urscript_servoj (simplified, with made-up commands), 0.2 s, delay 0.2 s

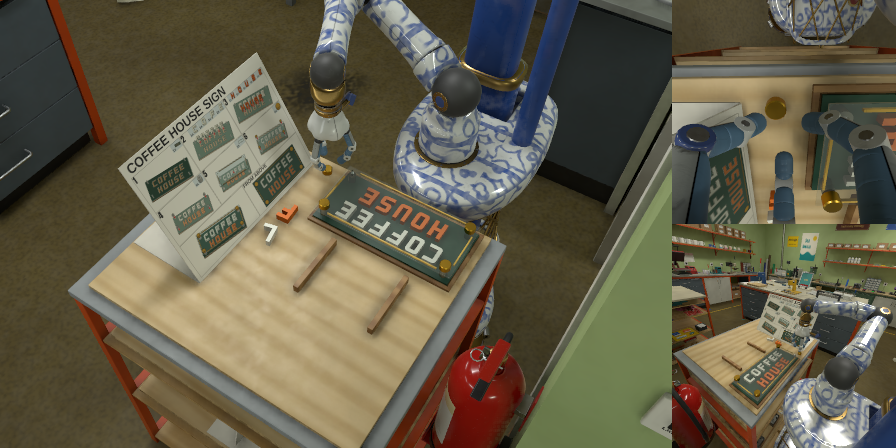R joints -71 -67 -73 131 -62 86 -34, 302 -192 71, 0 1 -100, 52 86 1, 38, tips 0 -27 147, 23 13 147, -24 14 146. Torso joints 484. Base. Camera 1220 398 1209, -53 -33 -79, -54 84 1
servoj([-1.2387, -1.1711, -1.2823, 2.2882, -1.0739, 1.5050, -0.5989])
rq_move(187)
set_thumb([0.000, -0.027, 0.147])
set_index([0.023, 0.013, 0.147])
set_middle([-0.024, 0.014, 0.146])
set_torso([0.484])
set_base([0.000, 0.000, 0.0000])

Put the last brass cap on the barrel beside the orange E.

servoj([-1.2371, -1.1807, -1.3206, 2.3139, -1.1155, 1.4738, -0.6047])
set_middle([-0.023, 0.014, 0.146])
set_torso([0.485])
